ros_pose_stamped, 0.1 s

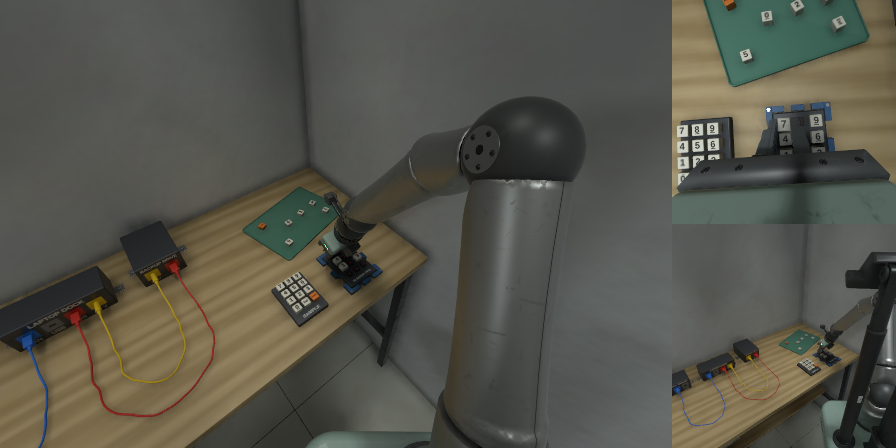R 547 162 53, 33 27 -90, 64 -77 0, 18. Base. Head 0 45. Camera 14 150 682, 71 0 -71, 1 -100 0
pose: {position: {x: 0.5472, y: 0.1620, z: 0.0527}, orientation: {x: -0.918, y: -0.331, z: -0.207, w: 0.074}}
gripper: {position: 0.0181}
base: {forward: 0.0000, left: 0.0000, turn_left: 0.000}
head: {pan: 0.006, tilt: 0.784}

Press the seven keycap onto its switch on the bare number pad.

pose: {position: {x: 0.5472, y: 0.1620, z: 0.0477}, orientation: {x: -0.918, y: -0.331, z: -0.207, w: 0.074}}
gripper: {position: 0.0001}
base: {forward: -0.0001, left: 0.0002, turn_left: 0.000}
head: {pan: 0.009, tilt: 0.781}
